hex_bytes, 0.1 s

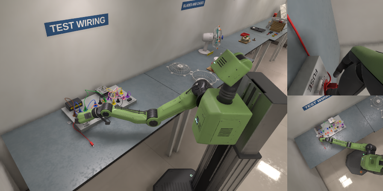R -329 901 875, -52 68 52, -78 -12 -62, 17, tips 16 24 125, 15 69 125, 6 43 74, -10 40 66. Base. Camera 957, 5 61 79, 100 -9 0

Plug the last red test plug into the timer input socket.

7AE81B7077B47C0827D9D8008008007FF7F0802800800800800800800800800800
